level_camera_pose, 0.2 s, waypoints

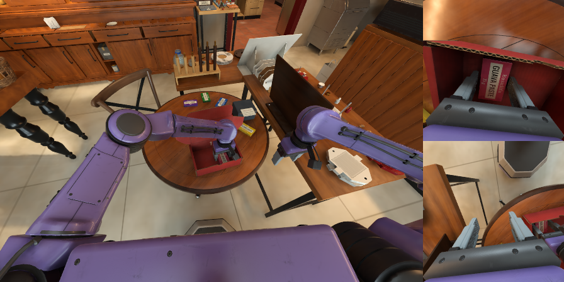R 282 487 257, 0 100 0, -97 0 -23, 66. L 57 641 356, 0 100 0, -96 0 -29, 66. Base. Head -4 55. Camera 659, 0 82 57, 100 0 0
R570622314500600500403500477066 L514660339500600500404500471066 B500500500 E500500

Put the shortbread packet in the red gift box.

R569623321499600502404500471066 L514654339
